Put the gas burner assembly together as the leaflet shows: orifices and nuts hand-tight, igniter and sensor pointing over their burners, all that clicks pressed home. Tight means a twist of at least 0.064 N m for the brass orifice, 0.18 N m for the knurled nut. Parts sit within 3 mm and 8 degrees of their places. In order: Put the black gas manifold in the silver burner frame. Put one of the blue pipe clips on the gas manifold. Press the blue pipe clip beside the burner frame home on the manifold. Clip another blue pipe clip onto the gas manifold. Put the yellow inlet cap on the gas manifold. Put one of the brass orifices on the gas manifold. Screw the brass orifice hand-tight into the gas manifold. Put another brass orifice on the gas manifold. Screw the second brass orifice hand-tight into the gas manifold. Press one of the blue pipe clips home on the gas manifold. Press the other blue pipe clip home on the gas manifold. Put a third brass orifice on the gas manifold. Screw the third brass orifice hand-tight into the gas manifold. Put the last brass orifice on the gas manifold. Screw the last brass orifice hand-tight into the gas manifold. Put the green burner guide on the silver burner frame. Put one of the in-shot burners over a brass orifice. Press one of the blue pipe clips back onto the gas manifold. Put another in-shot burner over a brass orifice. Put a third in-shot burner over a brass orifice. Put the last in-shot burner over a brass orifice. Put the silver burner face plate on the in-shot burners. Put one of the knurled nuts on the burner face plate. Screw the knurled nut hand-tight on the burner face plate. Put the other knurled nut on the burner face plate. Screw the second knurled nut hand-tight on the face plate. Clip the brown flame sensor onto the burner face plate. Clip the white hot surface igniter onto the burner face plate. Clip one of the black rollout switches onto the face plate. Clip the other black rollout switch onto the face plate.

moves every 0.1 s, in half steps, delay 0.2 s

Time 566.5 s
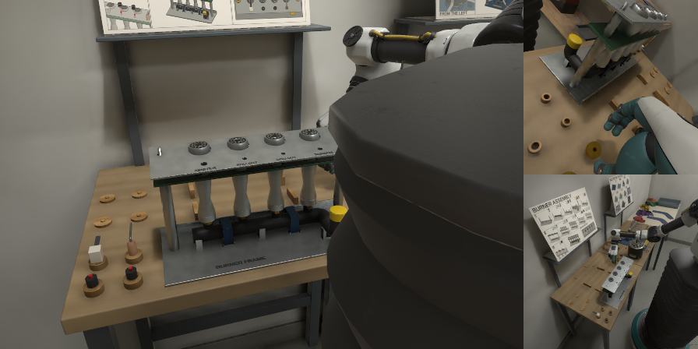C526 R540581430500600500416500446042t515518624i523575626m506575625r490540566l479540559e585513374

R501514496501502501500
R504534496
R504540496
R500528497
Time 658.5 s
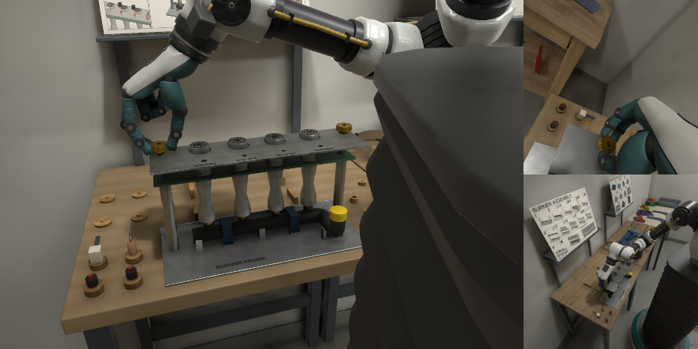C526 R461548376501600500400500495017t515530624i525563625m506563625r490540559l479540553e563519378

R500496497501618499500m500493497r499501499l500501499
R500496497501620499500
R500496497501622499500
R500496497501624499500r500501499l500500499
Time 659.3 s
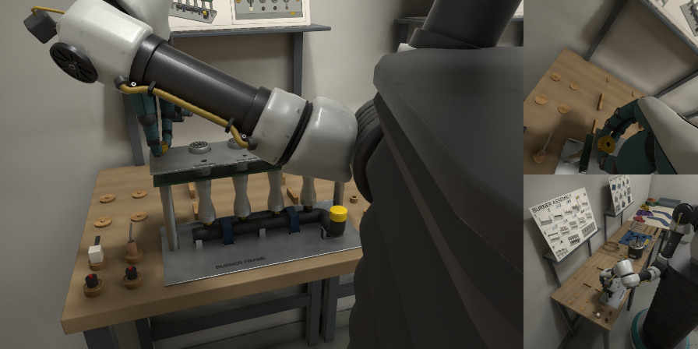C526 R461548376499600500504500600017t515530624i525562625m507563625r490542556l478542551e532533329

R501496499500500500500t501497500i500504500m500503500
Rm500503500
hold
Ri500502500m500502500r500500502l501499502
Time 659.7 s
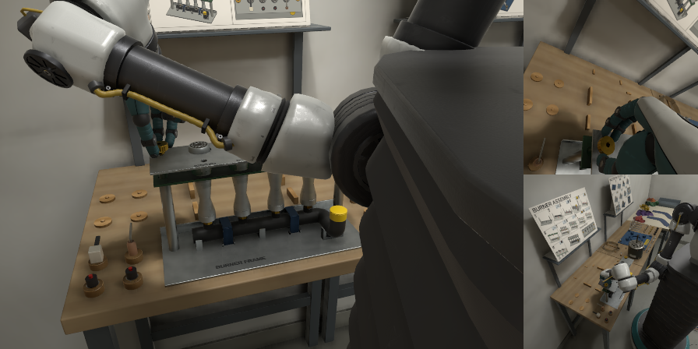C526 R461548376500600500515500599023t515527624i525565625m507565625r490541557l478542552e527531329

R500496497500490500500l501499503
R501496496500450500500i499501500r500499506l501498505
R503498497500408500500r500500504
R504498498500384500500r500500502l500499504
R504496498500378500500r500500502l500500502
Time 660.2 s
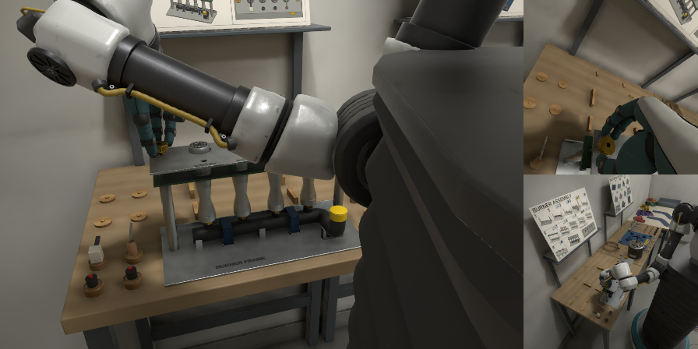C526 R461547376500600500504500600027t516526624i524568625m507568625r490541560l478540555e529532329

R501494499501380501500r500500502l500500502
R500496497500382503500r500500502
R500496497499386501500r500500502
R500496497497386500500l501500500
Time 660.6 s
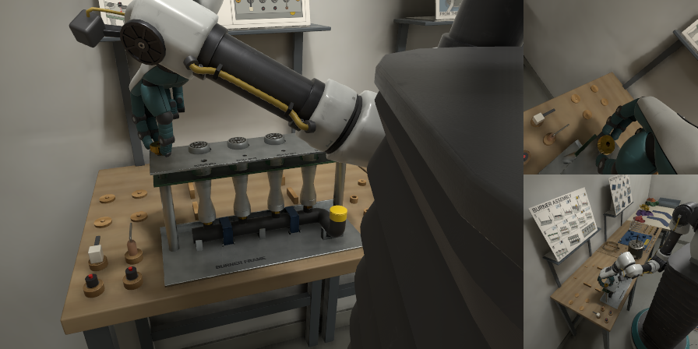C526 R461548376501600500440500580027t516526624i524568625m507568625r490541564l478539559e547535340

R500496497499388499500
R501498496497390500500
R498498496497394500500
R497496497497394500500
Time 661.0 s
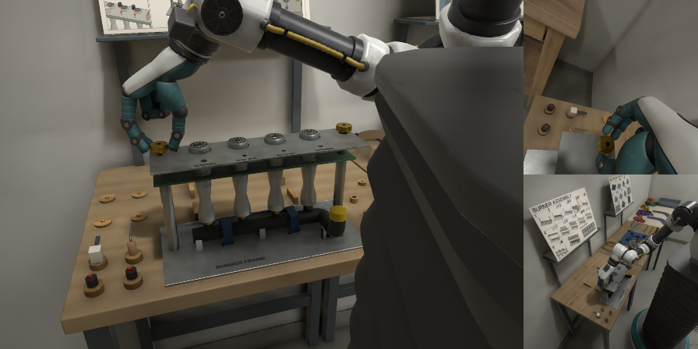C526 R461547377501600501400501507027t516526624i524568625m507568625r490541566l479539559e561523373

R496494499497394500500
R499496499497392500500
R499496499497390500500
R499496499497384500500
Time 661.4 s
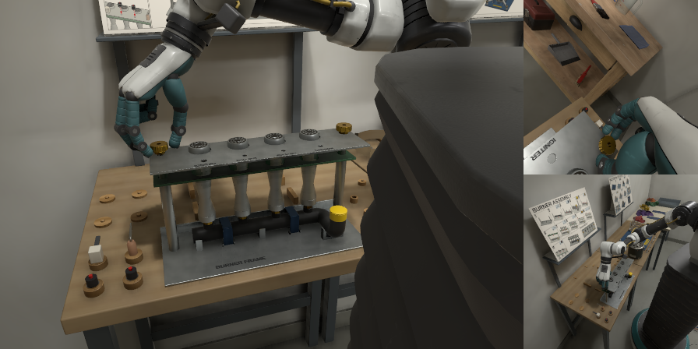C526 R461548376501600501420501440027t516526624i524568625m507568625r490541566l479539559e557509389

R497494497499386499500t499503500i500496500m500495500
R498494496499424499500
R500496497499476499500i500496500m500495500
R504498498501540499500t500498500i500496500m500496500
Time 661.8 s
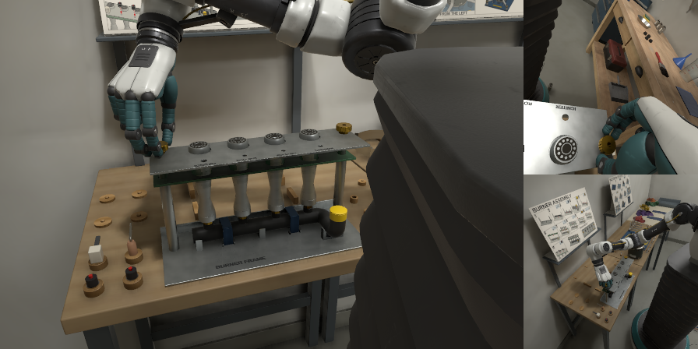C526 R461548377499600500482500402025t515526624i524567625m507567625r490541566l479539559e538513383

R506498500501588499500t500502500i500499500m500499500
R506496500500612500500t501510498i499496499m499496498r500500498l500500498
R503496500499616501500t502517496i499494498m499493497r500500497
R500498497500612503500i499492497m499490495r500500497l501500497
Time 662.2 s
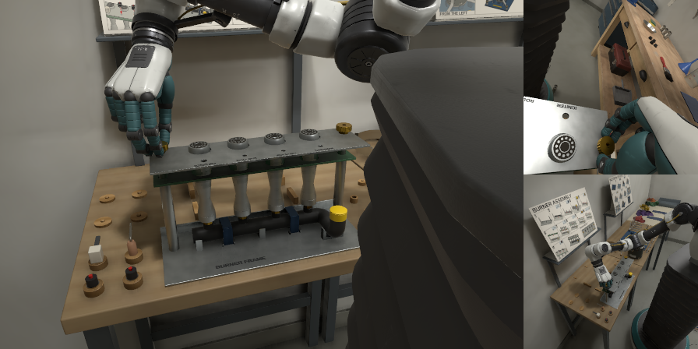C526 R461548376501600501470501405022t515526624i524563625m507563626r490541566l479539559e541512385

R498498496501608501500t501515496i498490497m500487495r500500497
R497496497501608501500r500500497l501501498
R499496499501608501500r500500497l500500498
R500496500501608501500t501516495r500500497l500500498
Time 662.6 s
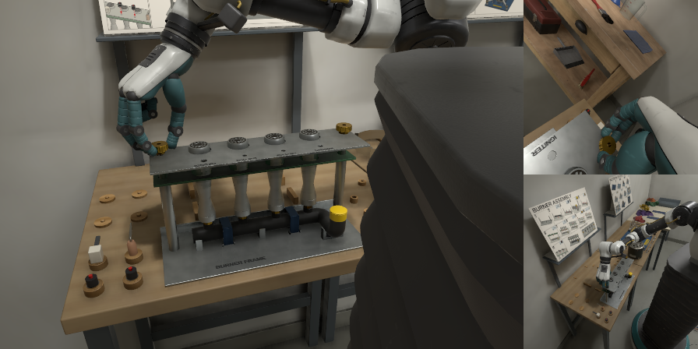C526 R461548376501600500413501450018t515530624i524563625m506564625r490541562l479539556e560509389

R500498500501610501500
R500498500500610500500i499492497m499489495r500501497l500501498
R501498499501614499500
R501498499503616497500
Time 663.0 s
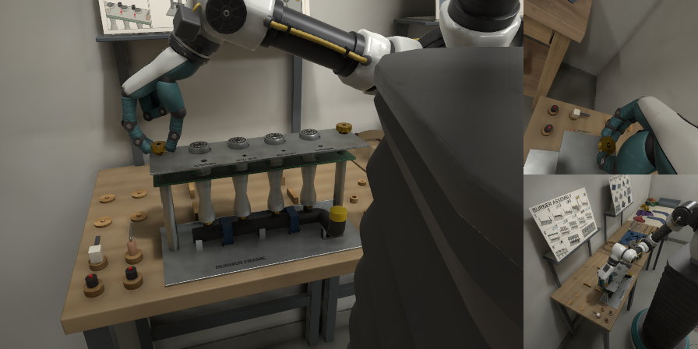C526 R461548376500600500402500520018t515529624i523562625m507563625r490540559l479540554e560526367

R501498499503620497500t500516495m499489496r499501499l500501499
R501496499503620497500
R501496499501622499500
R501496499501618499500t500513496i499494498m499491496r500501499
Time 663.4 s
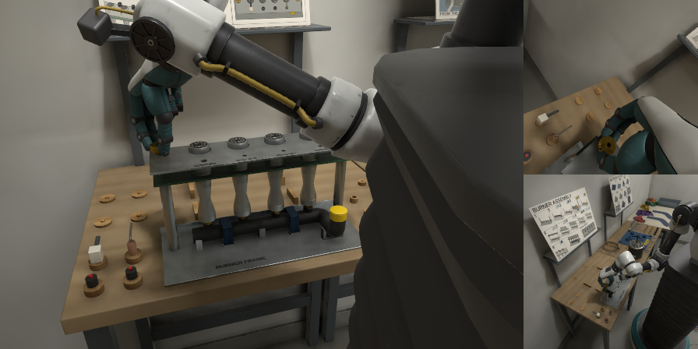C526 R461548376499600499435500576018t516530624i524562625m507563625r490541557l479541552e544535337

R503496497501582499500t500505499i500498500m500496499
R503496497501530499500t500499500i500501500m500501500r500499500
R504498498501464499500t500497500i500503500m500503500r500499501
R504498498500414500500t500496500i500503500
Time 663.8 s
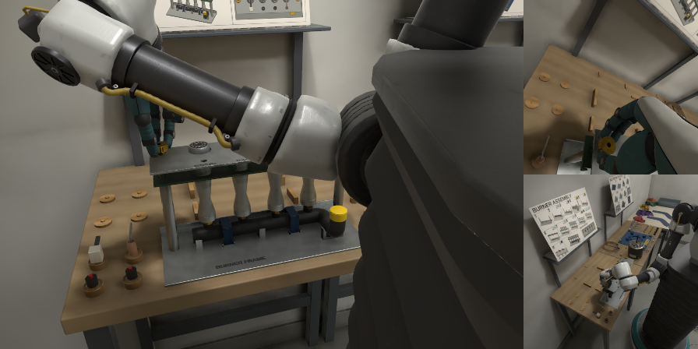C526 R461548376499600500513500599018t516530624i524563625m506564626r490542556l478541552e528531329

R504498498500386500500m500502500
R501496499500376500500t500499500
R500496500501378501500
R499494499501380501500
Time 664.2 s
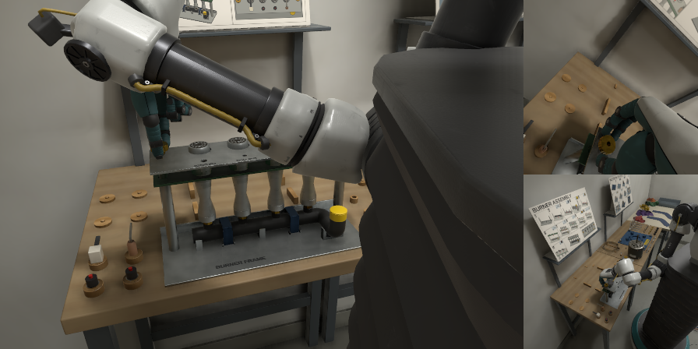C526 R461548376500600500471500596026t515526624i524566625m506567626r490541557l478541552e537534331

R499494499500382500500m500501500r500500502l500499502
R499496499500384500500i499501500r500498503l501498503
R500496497499386501500r500499506l501498505
R500496494497388500500i500501500m500500499
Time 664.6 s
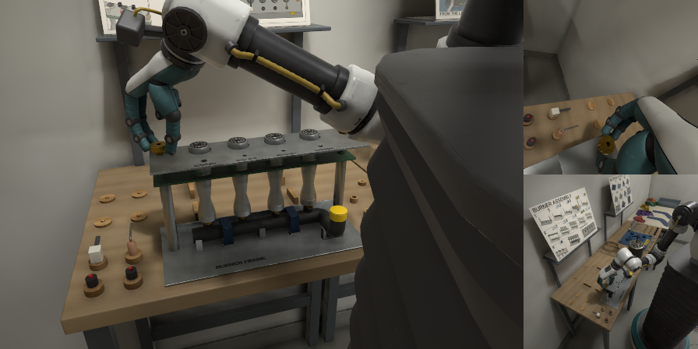C526 R461548376501600501412500547026t515526624i524566625m506568626r490541557l478541552e554532353

R498496496497390500500i500501500r500499503l500500503
R497496497497390500500r500500502l500500502
R496494499497392500500r500500502l500500502
R497494500497392500500
